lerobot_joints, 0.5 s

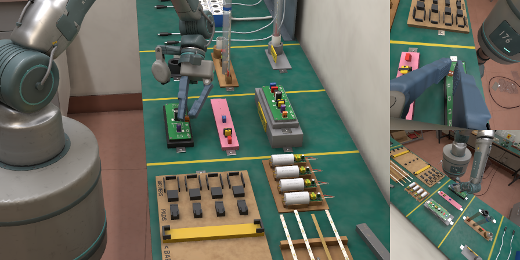R joints -4 50 100 -22 72 -16, 445 -60 871, -59 -39 -71, -56 83 1, 10. Torso joints 197. Camera -552 -1065 1734, 60 59 -54, 69 -72 0
{"j1.pos": -3.8, "j2.pos": 50.2, "j3.pos": 99.6, "j4.pos": -21.5, "j5.pos": 72.4, "j6.pos": -15.7, "grip.pos": 11, "t1.pos": 196.5}

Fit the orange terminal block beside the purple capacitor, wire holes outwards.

{"j1.pos": -7.4, "j2.pos": 47.6, "j3.pos": 111.3, "j4.pos": -32.2, "j5.pos": 62.1, "j6.pos": -16.1, "grip.pos": 7, "t1.pos": 196.5}
